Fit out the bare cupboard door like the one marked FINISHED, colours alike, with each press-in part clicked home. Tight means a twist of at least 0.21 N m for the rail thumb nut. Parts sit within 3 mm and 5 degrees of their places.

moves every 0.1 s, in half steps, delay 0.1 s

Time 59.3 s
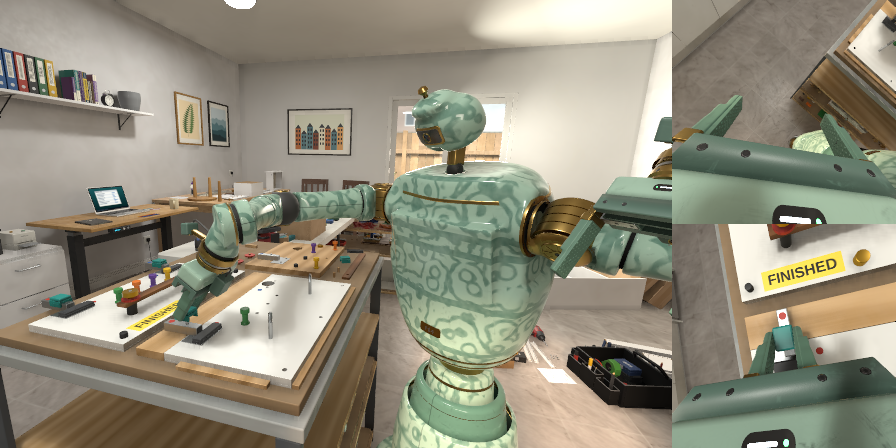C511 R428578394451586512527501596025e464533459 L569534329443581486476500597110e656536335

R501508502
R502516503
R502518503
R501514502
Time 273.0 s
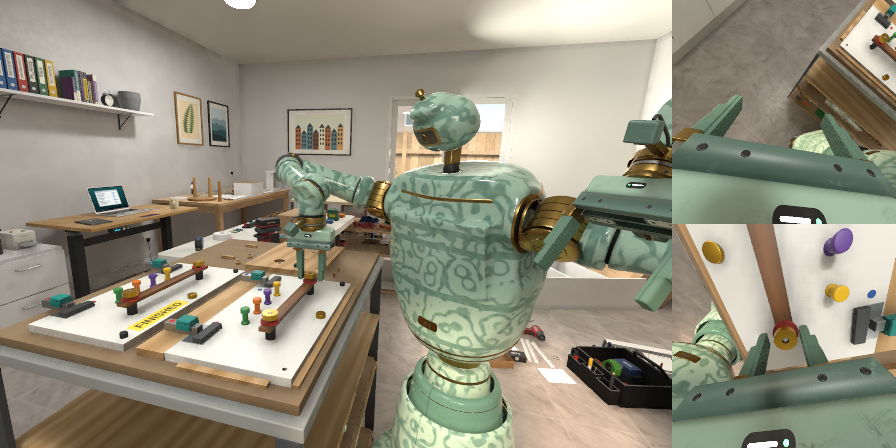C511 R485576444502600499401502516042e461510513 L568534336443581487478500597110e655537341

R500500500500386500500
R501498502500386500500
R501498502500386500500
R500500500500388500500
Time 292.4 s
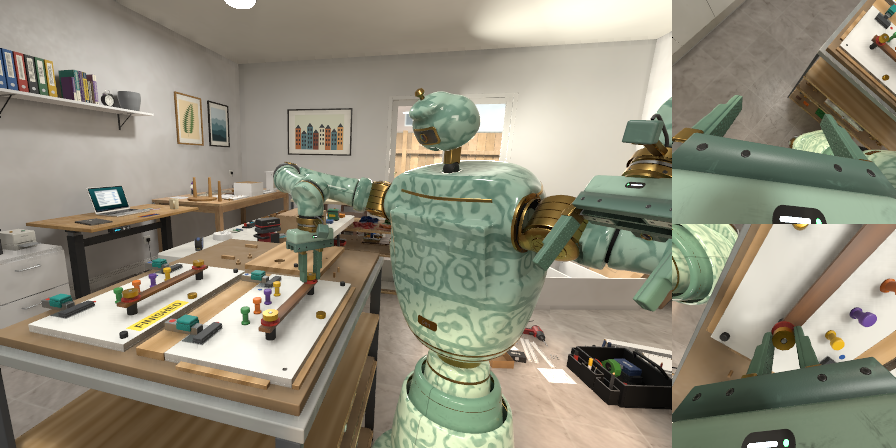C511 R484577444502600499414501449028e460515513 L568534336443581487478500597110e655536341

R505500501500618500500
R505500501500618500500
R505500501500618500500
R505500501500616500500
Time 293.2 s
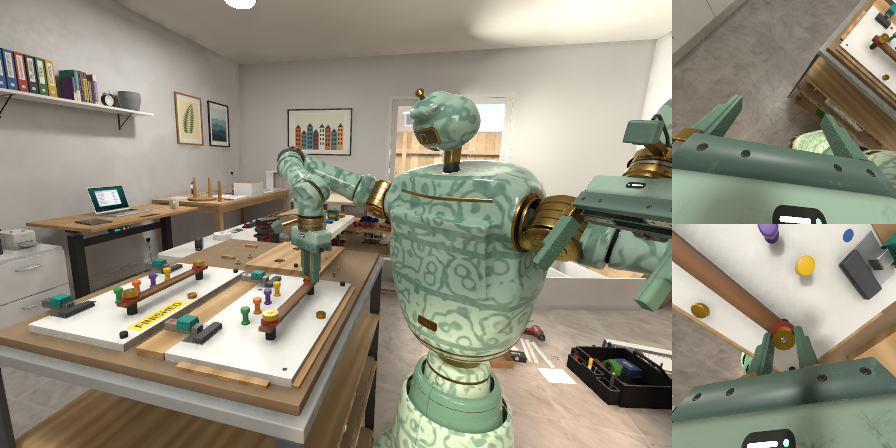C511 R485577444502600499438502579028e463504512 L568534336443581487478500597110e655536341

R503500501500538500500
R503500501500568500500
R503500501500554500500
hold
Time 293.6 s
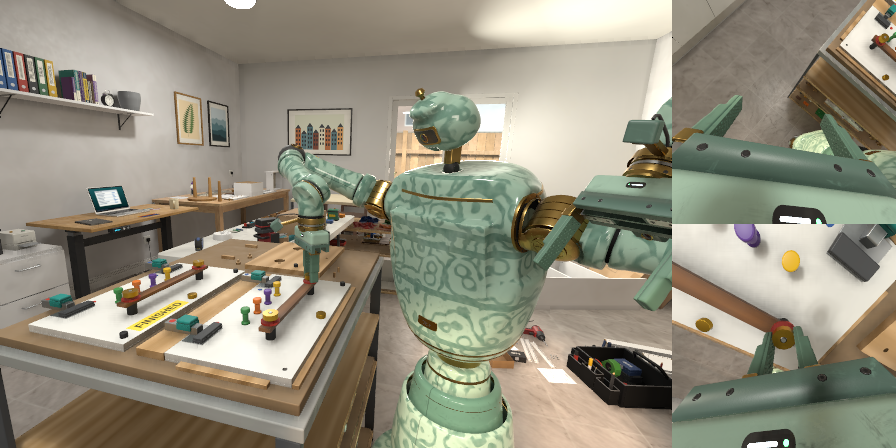C511 R485577444502600499459502591027e464502512 L568534336443581487478500597110e655536341

hold
hold
R501500502500536500500
R501500502500568500500
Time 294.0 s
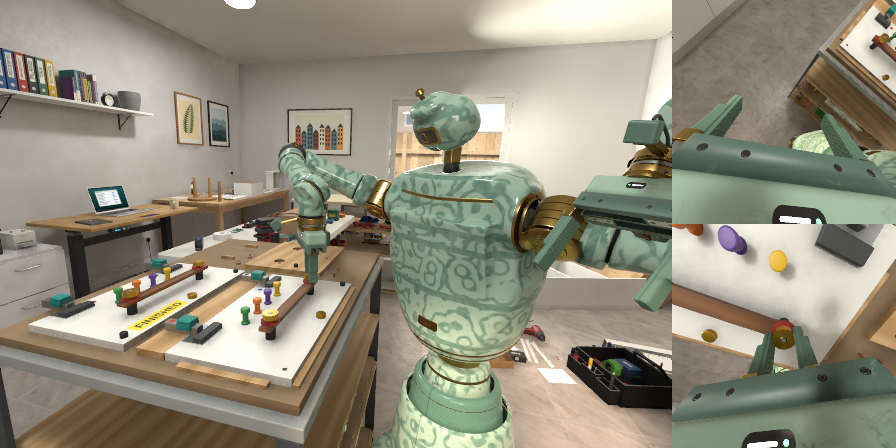C511 R485577444502600499468501595027e464501512 L568534336443581487478500597110e655536341

R501500502500556500500
hold
hold
hold
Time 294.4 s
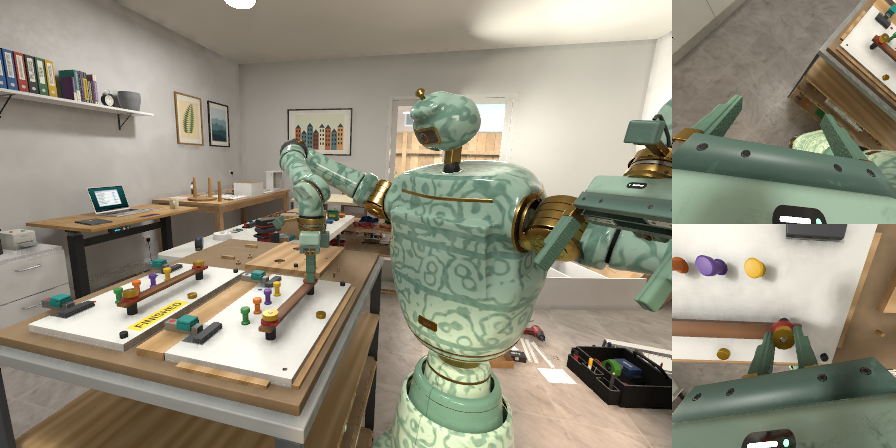C511 R485577443502600499500501600027e465498511 L568534336443581487478500597110e655536341

R502500503502536499500
R502500503502568499500
R502500503502554499500
R502500503500524500500
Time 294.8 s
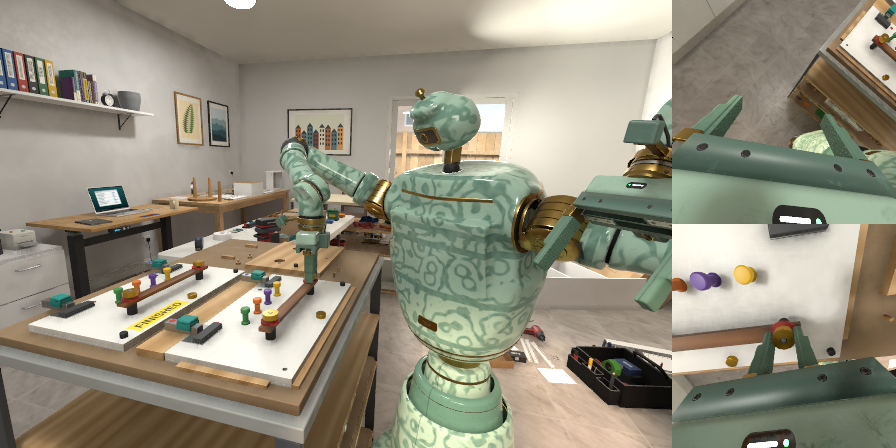C511 R485577443502600499523501597027e466496511 L568534336443581487478500597110e655536341

hold
hold
R502500503500500500515
hold
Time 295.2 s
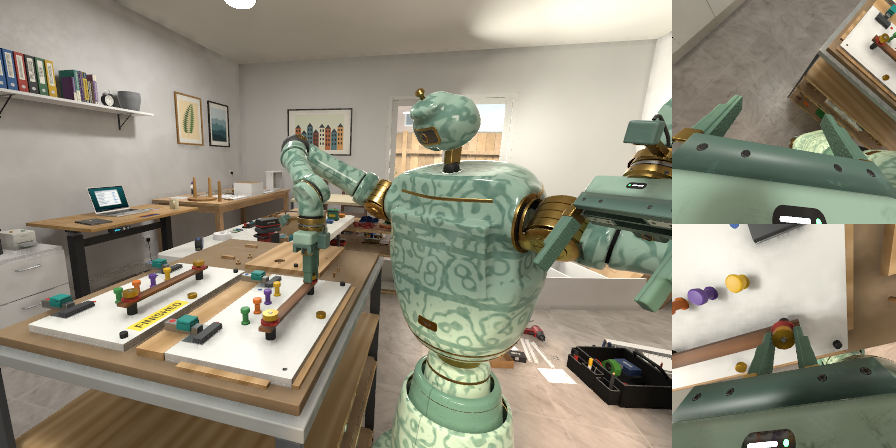C511 R485577443502600499533501594027e467495510 L568534336443581487478500597110e655536341

hold
hold
R500500500500492500500
R500498500500456500500
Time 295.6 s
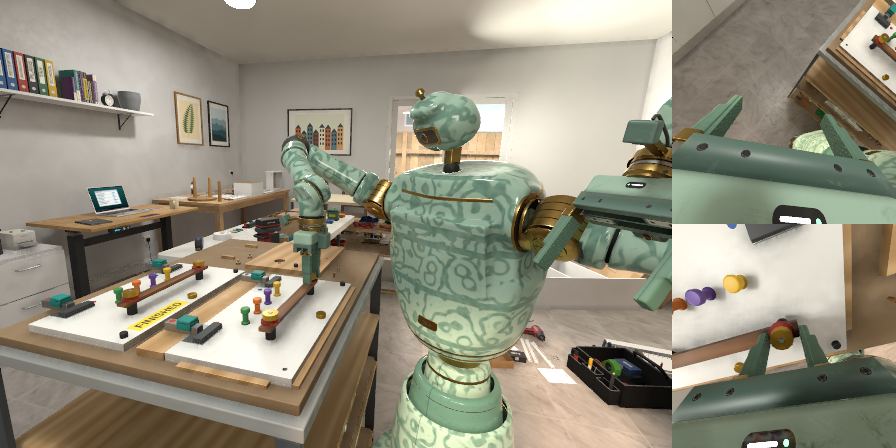C511 R485577444502600499533500594042e467495511 L568534336443581487478500597110e655536341

R500498500500418500500
R500500500500398500500
R500500500500392500500
R501500502500392500500
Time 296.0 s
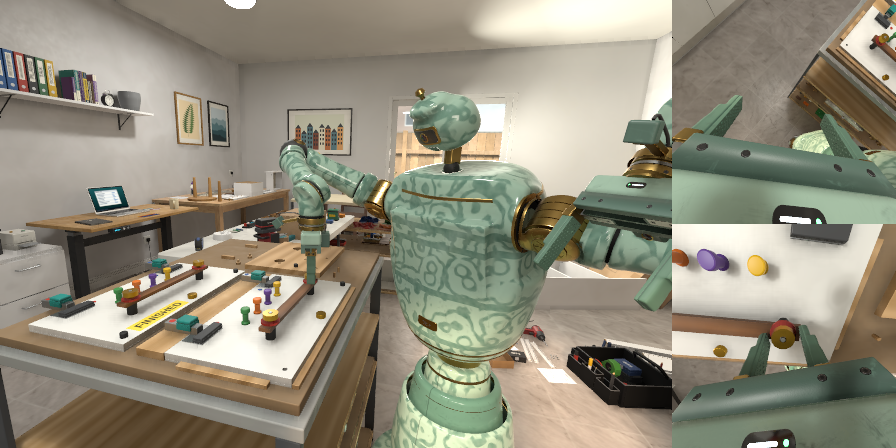C511 R485577444502600499485501599042e465500512 L568534336443581487478500597110e655536341

R501500502500394500500
R500500500500394500500
R500500500500398500500
R500500500500434500500
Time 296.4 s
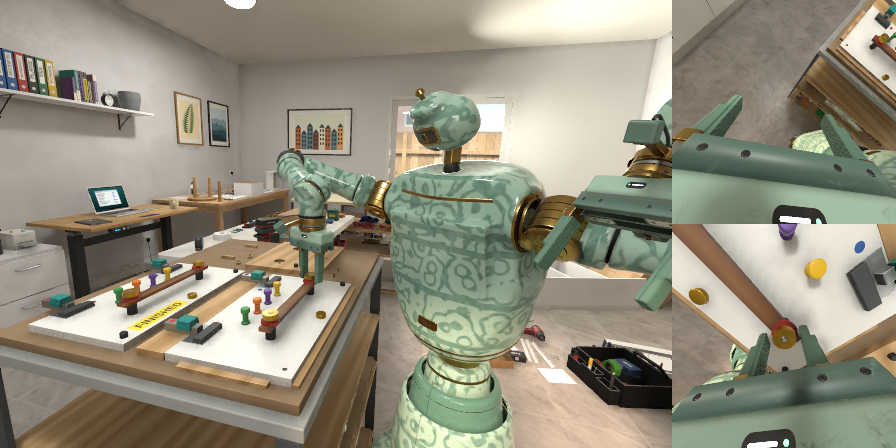C511 R485577444502600499420502560042e462506513 L568534336443581487478500597110e655536341

R501500502500472500500
hold
hold
R500498500500500500460
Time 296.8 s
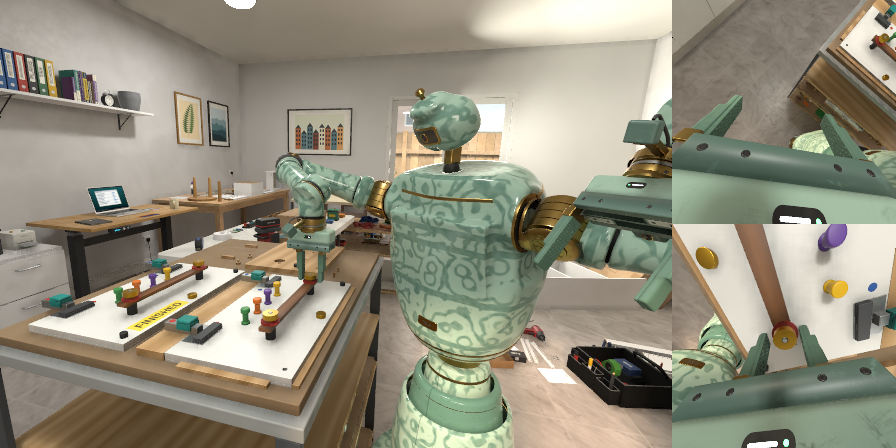C511 R485577444502600499405502533042e462509513 L568534336443581487478500597110e655536341

R500498500500500500460
R503500501500502500465
R503500501500502500500
R503502501500506500500
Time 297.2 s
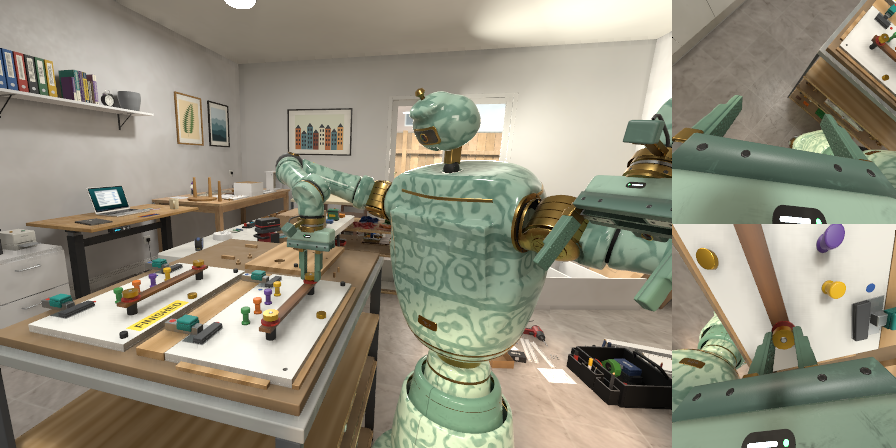C511 R485577444502600499406502533026e462509513 L568534336443581487478500597110e655536341

R503502501500530500500
R503502501500552500500
R503502501500542500500
hold
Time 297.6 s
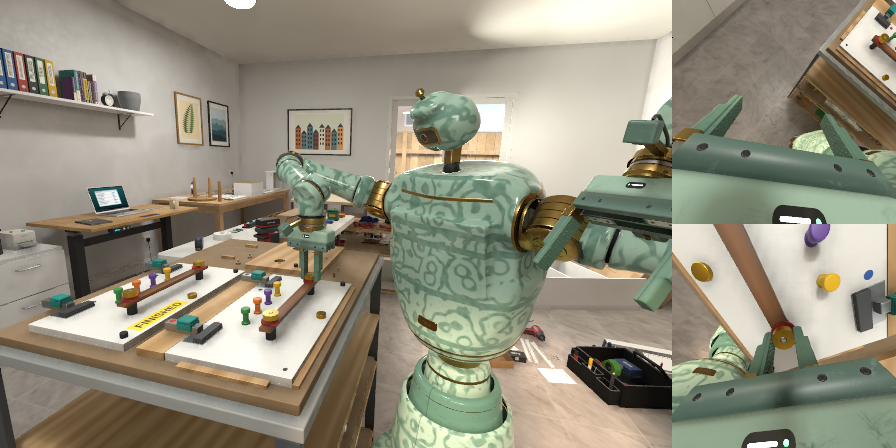C511 R485577444502600499413502550027e462507513 L568534336443581487478500597110e655536341

hold
hold
R503502501500520500500
R503502501500534500500
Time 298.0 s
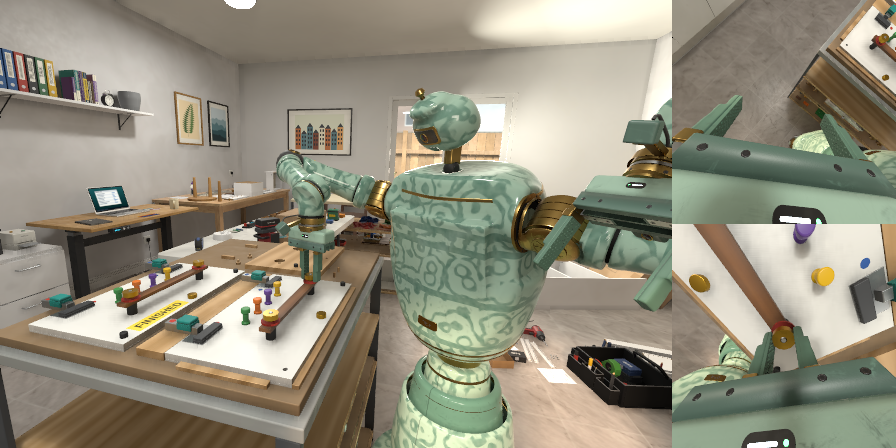C511 R485577444502600499417502555027e462507513 L568534336443581487478500597110e655536341

R503502501500526500500
hold
hold
R503502501499506498513
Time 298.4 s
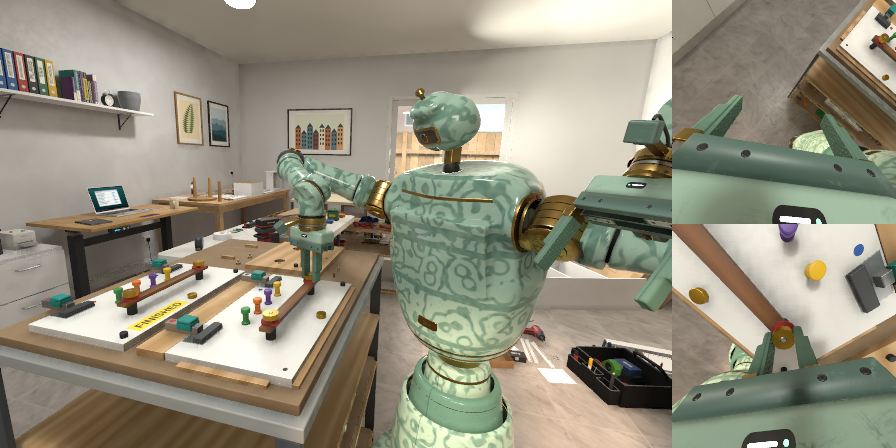C511 R485577444501600499425502567027e463506513 L568534336443581487478500597110e655536341

hold
hold
hold
R498494501500500500500
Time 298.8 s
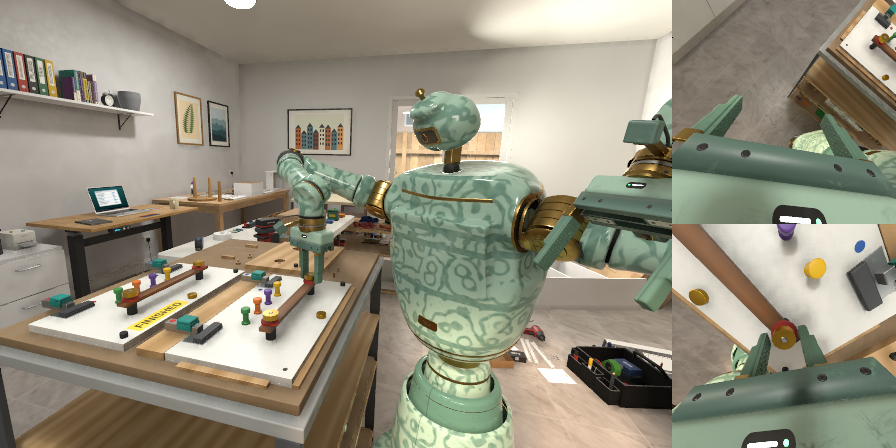C511 R485577444502600499427502568040e463506513 L568534336443581487478500597110e655536341

R499476503500496500500
R498458508500492500500
R492458530500482500500
R484470553501474502497
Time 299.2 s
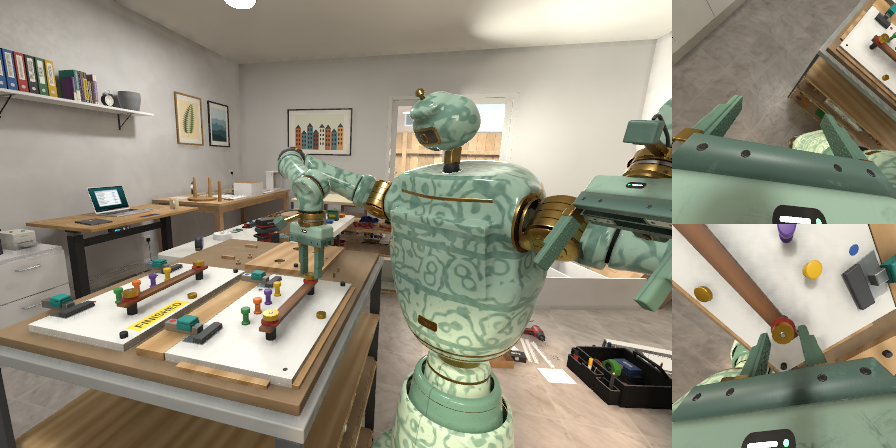C511 R485573444502600499425502566040e464504515 L568534336443581487478500597110e655536341

R480490569500468500500
R478504577502466499497
R478512582503464501500
R478514582501464502497
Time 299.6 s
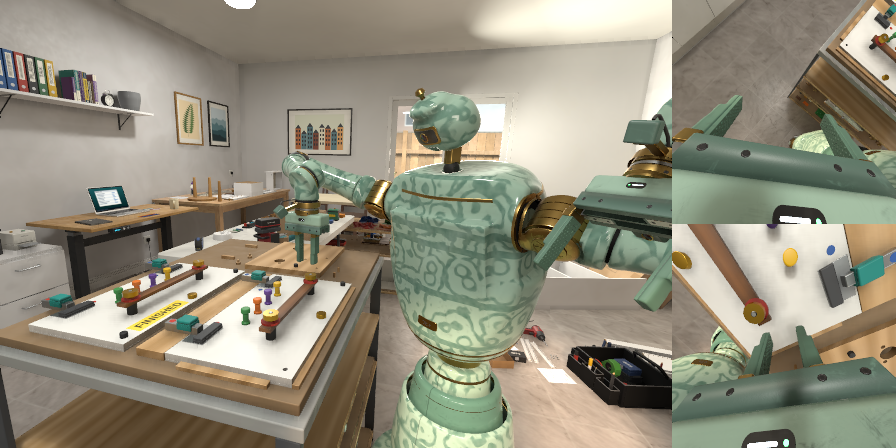C511 R480569457502600498413502549034e467509530 L568534336443581487478500597110e655536341

R478516582501464502500
R477516580502464499500
R477516580503464501500
R477516580501466502500
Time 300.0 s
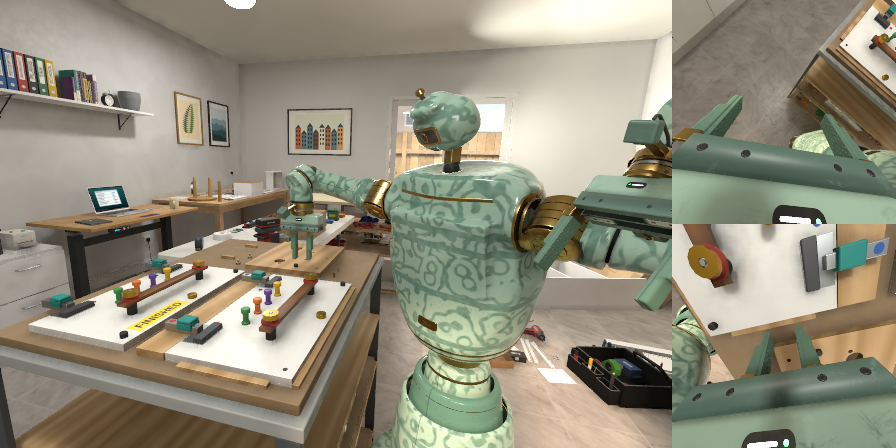C511 R475572474501600498403501525031e475520548 L568534336443581487478500597110e655536341

R478518582501466502500
R479520576503466501500
R482524561503472501500
R487522542503480501500
